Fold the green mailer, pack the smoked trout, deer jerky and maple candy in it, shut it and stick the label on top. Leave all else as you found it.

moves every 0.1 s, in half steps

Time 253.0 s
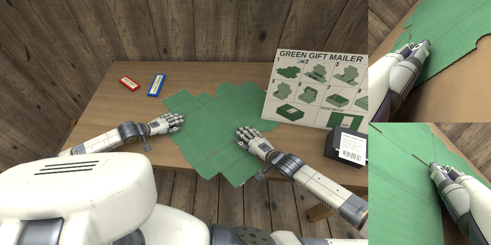C553 R546696355485594532459465584030t555604574i526644596m504654601r482645594l460623585e600628254 L458695382524595519422531445030t555396574i527356597m505347602r482355597l460377585e352660326

Ri500498503r500501500
Ri500497503r500502500
Ri500497503m504476520r500500502
Ri501498502r500498503
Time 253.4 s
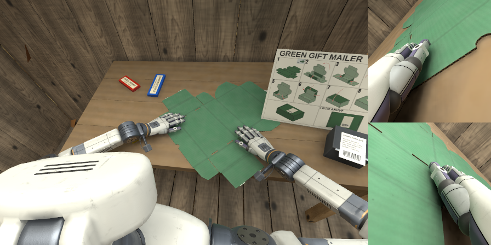C553 R546696355485594532459465584030t555604574i526644596m504654601r482647595l460623585e600628254 L458695382524595519423531445030t555396574i527357597m505347602r482355597l460377585e352660326

Ri500496504
hold
Ri500496504
Rm504475521r500499502
Ri501496505
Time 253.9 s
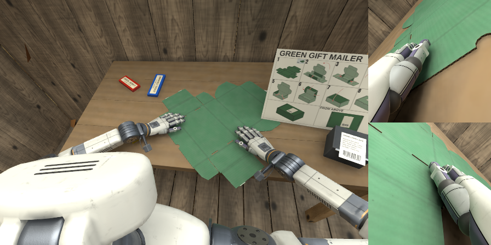C553 R546696355485594532459465584030t555604574i526644596m504654601r482646596l460623585e600628254 L458695382524595519422531445030t555396574i527357597m505347602r482355597l460377585e352660326

Rr501498502
hold
hold
Lm500520516
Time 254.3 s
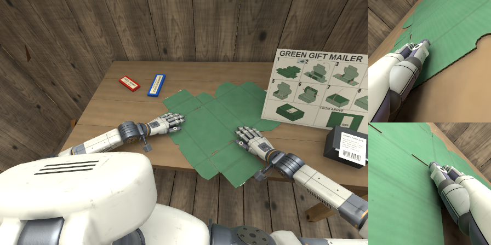C553 R546696355485594532459465584030t555604574i527644597m504654602r483645597l460623585e600628254 L458695382524595519423531445030t555396574i527357597m505347602r482355597l460377585e352660326

Rm505475521r500498502
Rr500498503
Lm500520517
Rm504475520 Lm500521517
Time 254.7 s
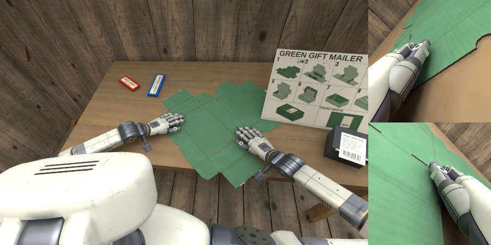C553 R546696355485594532459465584030t555604574i527644597m505654602r483645597l460623585e600628254 L458695382524595519422531445029t555396574i527357597m504347602r482355597l460377585e352660327

Lr500501501
Ri500495505r500499502 Lm500521518
Rm504475520
Rr500498502
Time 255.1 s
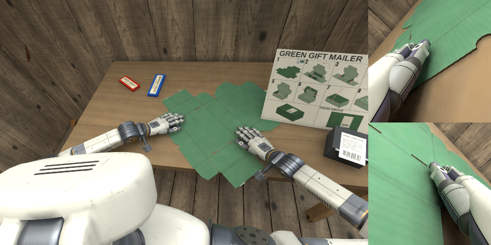C553 R546696355485594532459465584029t555604574i527643597m505653602r483645597l460623585e600628254 L458695382524595519422531445029t555396574i527357597m504347602r482355597l460377585e352660327

Rr500497503
Lm501520517
Ri500496504r500499501
Lm501520518
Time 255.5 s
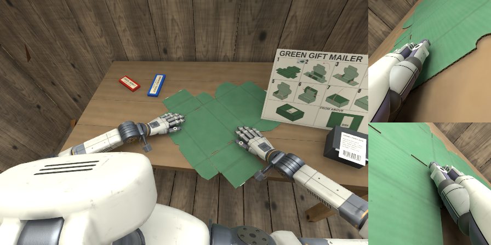C553 R546696355485594532459465584029t555604574i527643597m505653602r483645598l460623585e600628254 L458695382524595519422531445029t555396574i527357597m504347602r482355597l460377585e352660326

Ri499497504
Ri499496504r499498501 Lm500520518
Ri499496504
Lm500520517
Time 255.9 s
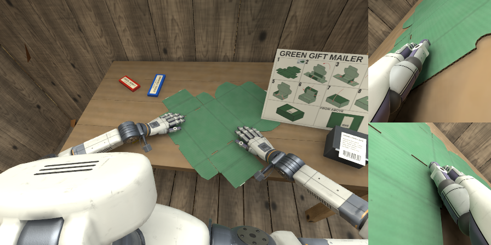C553 R546696355485594532459465584029t555604574i527643597m505653602r482644597l460623585e600628254 L458695382524595519422531445029t555396574i527357597m504347602r482355597l460377585e352660326

Rr500497503 Lm500519517
Rm504476519r500498503
Li500502503
hold
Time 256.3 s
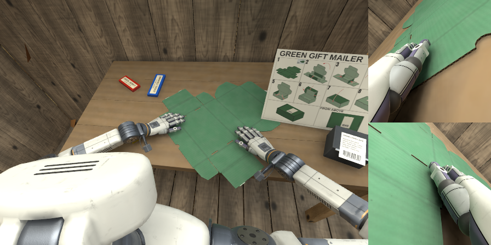C553 R546696355485594532459465584029t555604574i526643597m504653602r482644598l460623585e600628254 L458695382524595519422531445030t555396574i527356597m504346602r482355597l460377585e352660326

Rr501499502 Lm501519517
Ri500496505r501499501 Li500502502
Li500502503m501519516
Ri500497504 Li500502502
Rm504477519 Li500502502
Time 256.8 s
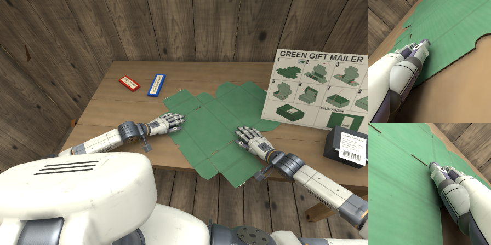C553 R546696355485594532459465584029t555604574i527643597m504653602r482645597l460623585e600628253 L458695382524595519422530445030t555396574i527356596m504346602r482355597l460377585e352660327

Lm501520517
Ri500498503 Li500503503
Rr500498502
Li500503503
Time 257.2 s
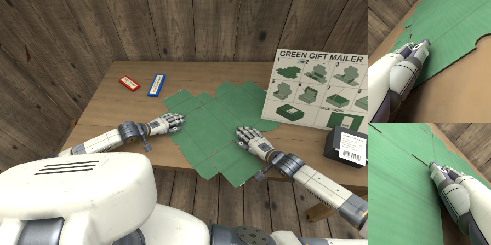C553 R546696355485594532459465584030t555604574i527644597m504654602r482645597l460623585e600628253 L458695382524595519422530445030t555396574i527356597m504347602r482355597l460377585e352660327

Rr500498503
Ri500497503
Li500503503
Lm500519517
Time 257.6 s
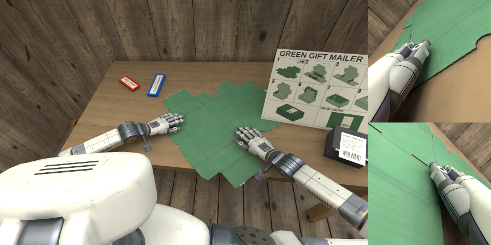C553 R546696355485594532459465584030t555604574i527644597m504654602r482645597l460623585e600628254 L458695382524595519422531445029t555396574i527357597m504347602r482355597l460377585e352660327

Ri500497503
Ri500496503m503476520 Li500504504
Rr501498502
Li500504505
Ri500495505
Ri500496504
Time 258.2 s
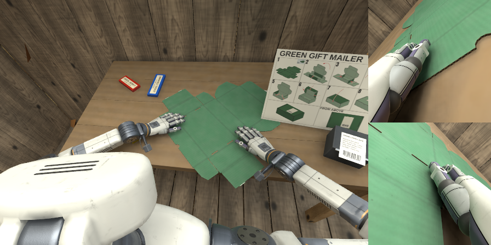C553 R546696355485594532459465584029t555604574i527643596m504654602r482645597l460623585e600628254 L458695382524595519422531445029t555396574i527357597m504347602r482355597l460377585e352660326

Li500503504
hold
Ri500497504 Li499503503
Rr500498503 Li500502502m501519517
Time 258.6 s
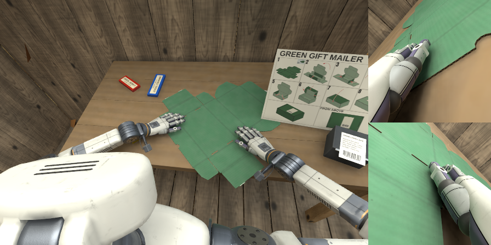C553 R546696355485594532459465584029t555604574i527643596m504654602r482645597l460623585e600628254 L458695382524595519422531445030t555396574i527356597m504347602r482355597l460377585e352660326

Li500502502
Ri500496505 Li500503503
Rr500498502
hold
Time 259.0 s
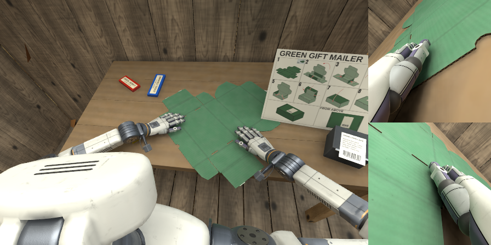C553 R546696355485594532459465584030t555604574i527643597m504654602r482645597l460623585e600628254 L458695382524595519422531445030t555396574i527356597m504346602r482355597l460377585e352660326

Ri500497504 Li500503504
Rr500498501
Rm504475520r501498502
Ri501498503r501497502 Li500502503
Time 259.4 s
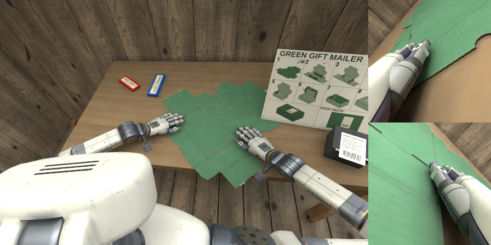C553 R546696355485594532459465584030t555604574i527644597m504654602r482645597l460623585e600628254 L458695382524595519422531445030t555396574i527356597m504346602r482355597l460377585e352660326

Rr501497503 Li500502502m501520517
Ri501496504 Li500503503
Rr500497504
Rr500497504
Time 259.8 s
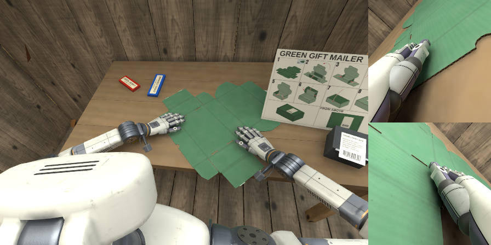C553 R546696355485594532459465584029t555604574i527643598m504653602r483644598l460623585e600628253 L458695382524595519422531445029t555396574i527356597m504347602r482355597l460377585e352660327

Ri500498502 Li500504503
Rr500498502
Rm504477519r500499502
Ri500498501r500499501 Li499504504
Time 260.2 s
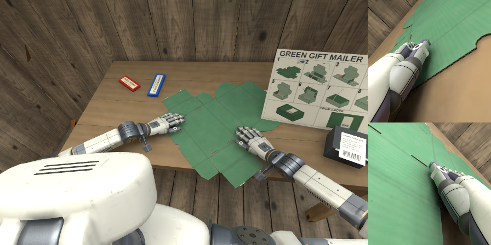C553 R546696355485594532459465584029t555604574i527643598m504653603r483644598l460623585e600628253 L458695382524595519423531445029t555396574i527357597m504347602r482355597l460377585e352660326

Ri501498501
Ri501498500m504477519r500499501
Ri501499499 Li500503504
Ri501499499 Lm501519517
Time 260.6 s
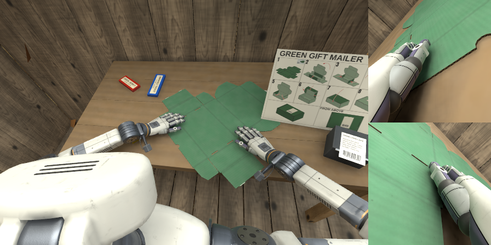C553 R546696355485594532459465584030t555604574i527643596m504654602r483645597l460623585e600628254 L458695382524595519423531445029t555396574i527357597m504347602r482355597l460377585e352660326

Ri500499499r500498502
Ri500501498
Ri500499501 Li500503504
Ri500500501 Lm500519517
